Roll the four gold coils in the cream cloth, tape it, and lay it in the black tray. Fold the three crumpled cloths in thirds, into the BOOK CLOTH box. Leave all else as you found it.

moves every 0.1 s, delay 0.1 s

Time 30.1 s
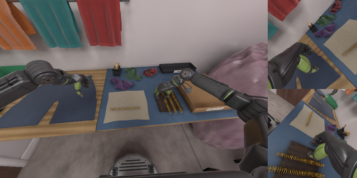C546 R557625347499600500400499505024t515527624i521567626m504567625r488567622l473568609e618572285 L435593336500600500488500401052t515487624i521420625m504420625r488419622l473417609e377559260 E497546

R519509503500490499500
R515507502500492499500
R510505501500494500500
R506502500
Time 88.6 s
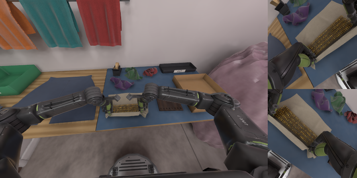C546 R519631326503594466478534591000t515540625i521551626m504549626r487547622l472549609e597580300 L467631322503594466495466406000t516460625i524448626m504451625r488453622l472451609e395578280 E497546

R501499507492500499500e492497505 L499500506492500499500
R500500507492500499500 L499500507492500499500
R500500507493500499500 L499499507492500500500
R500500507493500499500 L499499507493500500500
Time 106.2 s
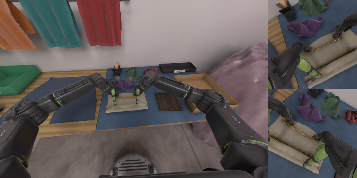C547 R511631350479591464486534593096t515488623i521606624m504606625r488607622l473601604e589580303 L473630350527591468503466406096t515513623i521396625m504394625r488393622l472395602e405579289 E497546

R501499492 L501499491
R501499493 L500499492
R500499493 L500499491
R500499492e502497500 L501499491
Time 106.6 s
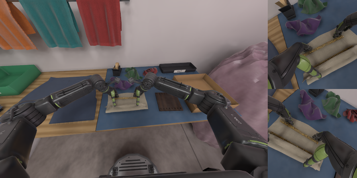C546 R511631347479591464486534593096t515488623i521606624m504606625r488607622l473601604e591581302 L473630346527591468503466406096t515513623i521396625m504394625r488393622l472395602e403580287 E497546

R501499492 L501499491
R501499493 L501499491
R501499493 L501499491
R501499493 L500499491
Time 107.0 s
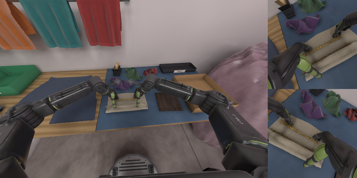C546 R511631344479591464486534593096t515488623i521606624m504606625r488607622l473601604e592580302 L473631343527591468503466406096t515513623i521396625m504394625r488393622l472395602e401580286 E497546

R500499492 L500499491
R500499492 L501499492
R501499492 L501499491
R501499492 L501499491
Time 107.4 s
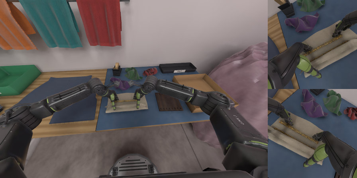C546 R512631341479591464486534593096t515488623i521606624m504606625r488607622l473601604e594581301 L474631339527591468503466406096t515513623i521396625m504394625r488393622l472395602e400580284 E497546

R501499493 L501498491
R501499493 L500499492
R501499493 L500499492
R500499493 L501499492
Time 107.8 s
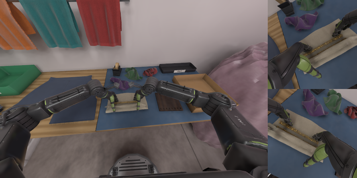C546 R512631338479591464486534593096t515488623i521606624m504606625r488607622l473601604e595581300 L473631336527591468503466406096t515513623i521396625m504394625r488393622l472395602e399581283 E497546

R500499494 L501499493
R500499495 L501499494
L500499496
R501499497
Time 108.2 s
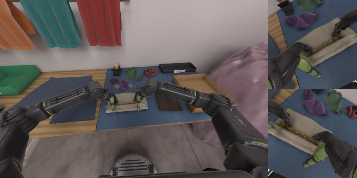C546 R512631336479591464486534593096t515488623i521606624m504606625r488607622l473601604e595581300 L474631334527591468503466406096t515513623i521396625m504394625r488393622l472395602e398581282 E497546

R501499498
hold
hold
hold
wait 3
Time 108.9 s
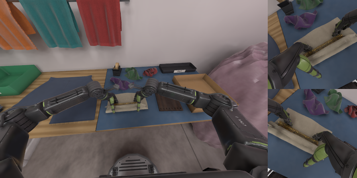C546 R512631336479591464486534593096t515488623i521606624m504606625r488607622l473601604e596581299 L474631333527591468503466406096t515513623i521396625m504394625r488393622l472395602e397581282 E497546

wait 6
R500500501501500500500t500508501i500494501m500495500r500495500l500495503 L500500500t500495501i500504501m500505500r500505500l500503502
R499502504t500516501i500484501m500488500r500488500l500489505 L500500501501500500500t500488501i500512500m500512500r500512500l500509505
R499502504501500500500t500515501i500485501m500487500 L501500502502500500500t500487501i500511500m500512500r500512500
R500501502502500500500t500512500i500488500m500488500r500489500l500490503 L501501502t500487500i500508499m500512500r500512500l501510504
R500501502t500506500i500495500m500488500r500489500l500496501 L500501501501500500500t500487500i500509499m500512500r500512500l501510503
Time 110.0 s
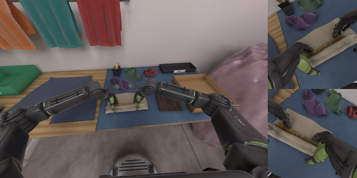C546 R511632337479591465486533593077t515502624i521592625m504596625r488596622l472592608e595582300 L474631334527591469503467406081t515502624i521407626m504404625r488404622l472403606e398581282 E497546

R500501502502500500500t500506500i500495500m500495500r500489500l500496500 L500501501502500501500t500498500i500501500m500501500r500507500l500506502
R500500502t500505500i500495500m500495500r500496500 L500500502t500493500i500505500m500502500r500506500l500506501
R500500501501500500500t500503500i500499500m500499500r500497500 L500500502501500500500t500498500i500501500
R500500502502500500500t500507500i500497500m500497500 L500500502502500500500t500492500i500505500m500504500
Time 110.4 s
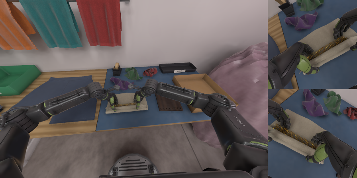C546 R511633339479592467486531594061t515509624i521585625m504586625r488585622l473585609e595582300 L474632335527592471503469405067t515493624i521412625m504411625r488414622l472412609e398581282 E497546

R500500502t500502500m500499500 L500501502t500499500m500504500
R500500502502500501500t501507500i500495500m500498500 L500501502502500500500i500501500m500501500
R500501502t500497500i499500500 L500501502t500495500i500503500m500502500
R500501502501500500500i500501500 L500500501501500500500t500501500i500501500m500503500
